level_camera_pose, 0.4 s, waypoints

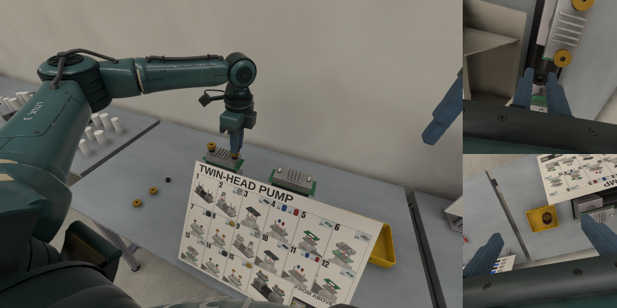R 294 134 170, 0 100 0, -88 0 48, 110. L 15 347 445, -1 100 -1, 43 1 90, 19. Base. Head 29 40. Camera 611, 0 64 76, 100 0 0
R573533292500600500412500548110 L504587361499600499543501590019 B500500500 E500500

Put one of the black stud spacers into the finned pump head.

L536590355499600500543501590000
